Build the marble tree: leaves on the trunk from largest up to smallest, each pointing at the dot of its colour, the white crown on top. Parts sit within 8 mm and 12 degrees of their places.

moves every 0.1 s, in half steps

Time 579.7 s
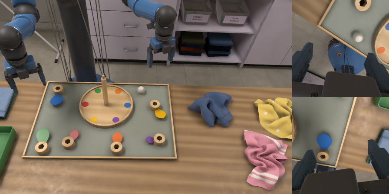C550 R396680410500600500410500457094e380647484 L525680453500600500410500457094e491641523

R500500500500500500474
R502510514495502498500 L501492497494500496500
R507524534488504493500 L502480495483500492500
R512538554480508490500 L504462494474500488500
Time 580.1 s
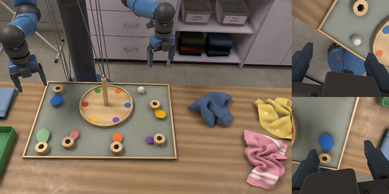C550 R397684415503600493409500460074e379650491 L525678452504600492410500457094e490642525

R517546565474510488500 L503442492469500486500
R520548570471512489500 L504426489466500485500
R518550571470512488500 L505420487466500483500
R515550570470510488500 L507416486467500482500
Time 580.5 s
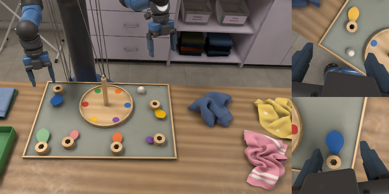C550 R402695430510595471405500468068e373655518 L526661450516593467410500457094e487646531

R512550572471510489500 L508412483467500482500
R508550574472510491500 L506410484466500485500
R504548575472510491500 L504410485468500484500
R501544572472510493500 L505422487472500487500
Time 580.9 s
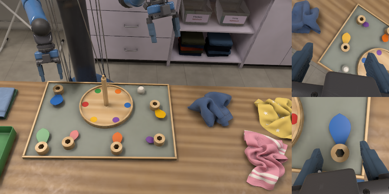C550 R403706447512586450403499475068e361652544 L528641446526580445410500457094e486647533

R498540567474510492500 L503440492477500489500
R497534555477508493500 L502464495486500493500
R497526541482506495500 L500486496
R499518525487504495500
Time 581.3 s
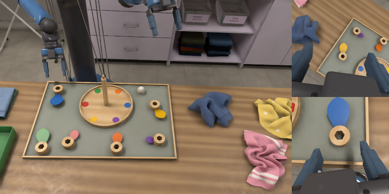C550 R403713458512576437402500481068e345646552 L528635445529573439410500457094e486647533

R501510511489504496500
R500504504493502499500
hold
L501500502
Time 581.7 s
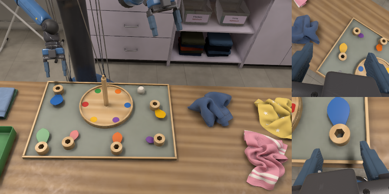C550 R403714459512573433402500482068e342645551 L528635445529573439410500457094e486647533

hold
hold
R503510483
R508528461
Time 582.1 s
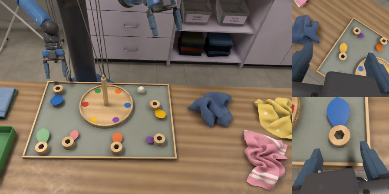C550 R403715456512573433402500482068e343645551 L528635445529573439410500457094e486647533

R509538449
R510536451500502500485
R508528461
R505520473
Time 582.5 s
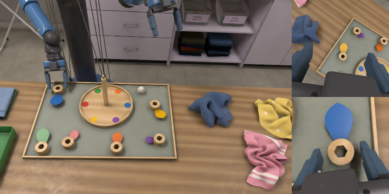C550 R405723446512573433401500483068e353650546 L528635445529574439410500457094e486647533

R502510486
hold
R500498500
R500500500499500498460
